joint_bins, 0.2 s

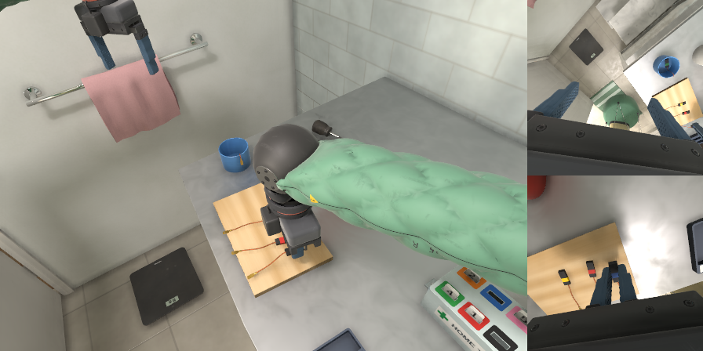R joints 106 46 -103 122 -82 82 -57, 644 -136 64, 0 0 -100, -76 -65 0, 12. L joints 116 46 -100 91 -72 98 -135, 825 283 270, 0 0 -100, 0 -100 0, 110. Torso joints 557. Camera 374 -254 542, 61 35 -71, 40 -91 -12

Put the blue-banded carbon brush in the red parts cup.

136 127 135 125 140 136 126 0 128 128 128 128 128 128 128 255 128
